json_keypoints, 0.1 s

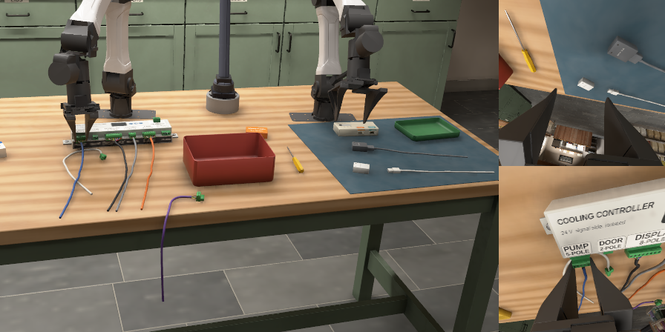R 315 -389 38, 25 6 -97, -22 98 1, 25. L 327 304 107, 51 -6 -86, -3 100 -9, 75. Camera 1971 -198 762, -89 13 -43, 12 99 6
{"right": {"points": [284.2, -396.4, 153.6, 319.5, -410.6, 37.7, 309.8, -367.2, 37.9]}, "left": {"points": [265.5, 311.7, 209.7, 325.6, 351.6, 102.7, 328.5, 257.0, 111.3]}}

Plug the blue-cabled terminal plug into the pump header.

{"right": {"points": [282.0, -396.8, 153.7, 316.2, -405.9, 37.7, 308.0, -372.4, 37.8]}, "left": {"points": [265.5, 311.7, 209.8, 325.7, 351.5, 102.7, 328.5, 256.9, 111.3]}}
